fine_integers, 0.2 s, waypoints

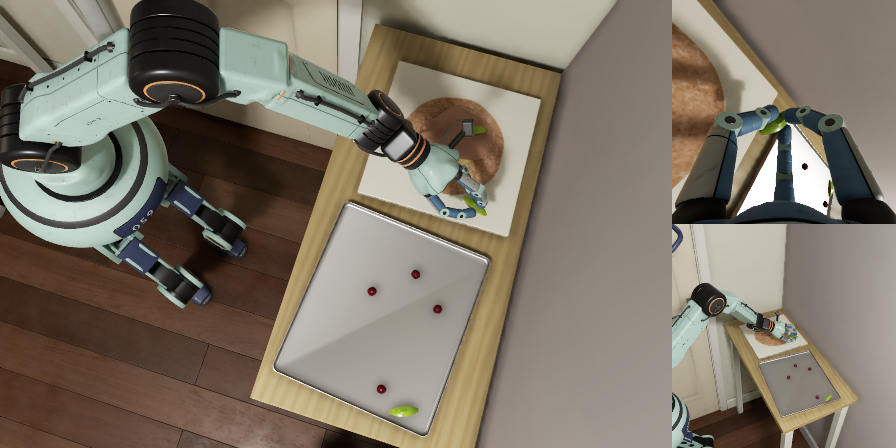R 605 348 86, 84 12 -53, 38 -83 42, 12, tips 0 -16 147, 8 4 145, -15 10 147. Base. Camera 567 -29 1036, -15 20 -97, 82 58 0
60489,34773,8592,24634,8349,14166,1226,0,-1577,14657,758,416,14464,-1518,962,14693,0,0,0

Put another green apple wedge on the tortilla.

58272,39107,8580,24392,12585,14689,0,0,-1174,14571,748,403,14463,-1175,438,14490,-2,46,0
